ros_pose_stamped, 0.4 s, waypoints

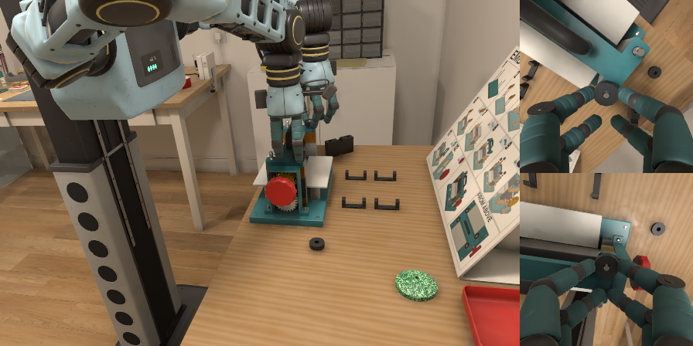R 402 -91 944, 0 0 -100, 17 -99 0, 21, tips 19 -18 130, 19 19 131, -19 9 127, -19 -9 127. L 434 92 942, 0 -1 -100, -58 82 -1, 21, tips 18 19 130, 19 -19 130, -19 -13 128, -19 13 128. Base. Camera 546 -757 1257, -26 85 -46, 96 24 -10
right_pose: {position: {x: 0.4023, y: -0.0914, z: 0.9438}, orientation: {x: 0.996, y: 0.084, z: -0.001, w: 0.000}}
right_gripper: {position: 0.0207}
right_thumb: {thumb_x: 0.0189, thumb_y: -0.0182, thumb_z: 0.1301}
right_index: {index_x: 0.0186, index_y: 0.0188, index_z: 0.1306}
right_middle: {middle_x: -0.0186, middle_y: 0.0086, middle_z: 0.1272}
right_ring: {ring_x: -0.0186, ring_y: -0.0086, ring_z: 0.1272}
left_pose: {position: {x: 0.4343, y: 0.0917, z: 0.9425}, orientation: {x: 0.302, y: -0.953, z: 0.003, w: 0.001}}
left_gripper: {position: 0.0211}
left_thumb: {thumb_x: 0.0183, thumb_y: 0.0186, thumb_z: 0.1304}
left_index: {index_x: 0.0186, index_y: -0.0188, index_z: 0.1305}
left_middle: {middle_x: -0.0186, middle_y: -0.0129, middle_z: 0.1284}
left_ring: {ring_x: -0.0186, ring_y: 0.0130, ring_z: 0.1284}
base: {forward: 0.0000, left: 0.0000, turn_left: 0.000}

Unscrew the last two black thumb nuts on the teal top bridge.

right_pose: {position: {x: 0.4123, y: -0.1043, z: 0.9445}, orientation: {x: 0.849, y: 0.529, z: -0.001, w: 0.001}}
right_gripper: {position: 0.0057}
right_thumb: {thumb_x: 0.0190, thumb_y: -0.0130, thumb_z: 0.1291}
right_index: {index_x: 0.0186, index_y: 0.0088, index_z: 0.1276}
right_middle: {middle_x: -0.0186, middle_y: 0.0093, middle_z: 0.1282}
right_ring: {ring_x: -0.0186, ring_y: -0.0093, ring_z: 0.1282}
left_pose: {position: {x: 0.4196, y: 0.0994, z: 0.9429}, orientation: {x: 0.704, y: -0.711, z: 0.000, w: 0.001}}
left_gripper: {position: 0.0050}
left_thumb: {thumb_x: 0.0182, thumb_y: 0.0048, thumb_z: 0.1260}
left_index: {index_x: 0.0186, index_y: 0.0019, index_z: 0.1233}
left_middle: {middle_x: -0.0186, middle_y: -0.0012, middle_z: 0.1243}
left_ring: {ring_x: -0.0186, ring_y: 0.0013, ring_z: 0.1242}
base: {forward: 0.0001, left: 0.0001, turn_left: 0.000}
